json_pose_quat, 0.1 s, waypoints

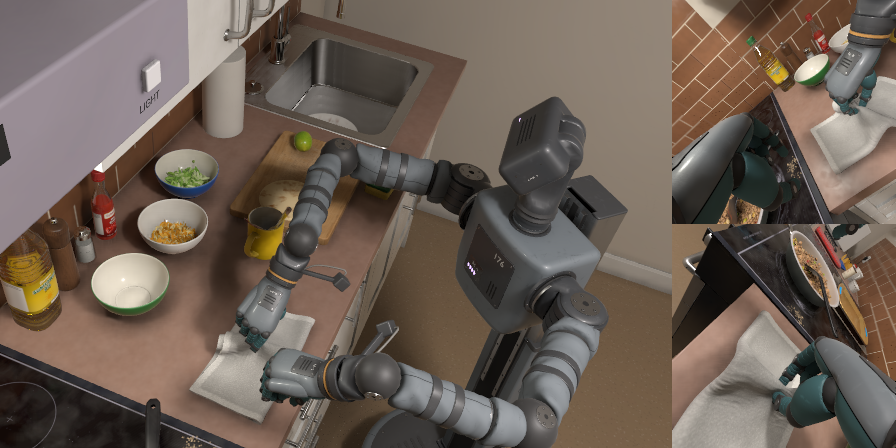R 553 -76 53, 14 -15 -98, 72 70 0, 0, tips 15 37 123, 16 58 124, 7 45 63, -10 42 56, -22 42 51. L 584 113 173, 13 -16 -98, -63 75 -21, 17, tips 15 -24 124, 15 -70 125, 6 -43 74, -10 -40 66, -21 -39 60. Camera 868 664 1116, -38 -63 -68, -90 41 12
{"right": {"position": [0.553, -0.076, 0.053], "rotation": [0.096, 0.386, 0.917, -0.041], "gripper": 0.000, "thumb": [0.015, 0.037, 0.123], "index": [0.016, 0.058, 0.124], "middle": [0.007, 0.045, 0.063], "ring": [-0.010, 0.042, 0.056], "little": [-0.022, 0.042, 0.051]}, "left": {"position": [0.584, 0.113, 0.173], "rotation": [0.034, -0.340, 0.934, -0.101], "gripper": 0.017, "thumb": [0.015, -0.024, 0.124], "index": [0.015, -0.070, 0.125], "middle": [0.006, -0.043, 0.074], "ring": [-0.010, -0.040, 0.066], "little": [-0.021, -0.039, 0.060]}}

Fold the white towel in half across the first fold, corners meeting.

{"right": {"position": [0.544, -0.084, 0.113], "rotation": [0.093, 0.392, 0.914, -0.040], "thumb": [0.016, 0.048, 0.119], "index": [0.018, 0.045, 0.120], "middle": [0.007, 0.044, 0.064], "little": [-0.021, 0.041, 0.052]}, "left": {"index": [0.014, -0.070, 0.125], "ring": [-0.010, -0.041, 0.066]}}
